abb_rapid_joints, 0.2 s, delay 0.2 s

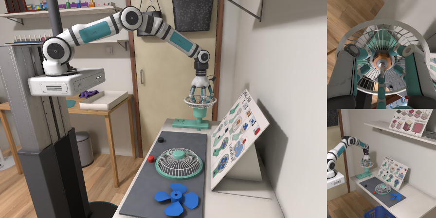R joints -24 63 60 1 57 129, 697 283 1053, 0 1 -100, -26 -97 -1, 62, tips 0 -37 146, 37 -12 146, 22 32 146, -24 33 146, -36 -12 146. Torso joints 900. Base. Camera 683 -851 1405, -17 93 -33, 99 16 -3
MoveAbsJ [-23.8,62.9,59.9,0.6,57.0,128.5], vmax, fine, tool0;
g_MoveTo 62.1;
Set_thumb [0.0,-37.0,146.3];
Set_index [36.8,-11.8,146.5];
Set_middle [22.3,32.1,146.2];
Set_ring [-24.2,33.1,146.4];
Set_little [-35.9,-11.6,146.2];
Set_torso [899.8];
Set_base [0.0,0.0,0.0];

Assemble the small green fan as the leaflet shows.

MoveAbsJ [-23.1,56.3,65.8,0.3,55.5,129.0], vmax, fine, tool0;
g_MoveTo 54.5;
Set_thumb [0.0,-32.0,146.4];
Set_index [31.0,-10.7,146.6];
Set_middle [19.7,27.8,146.1];
Set_ring [-21.0,28.8,146.3];
Set_little [-31.0,-10.3,146.5];
Set_base [0.0,0.1,0.0];
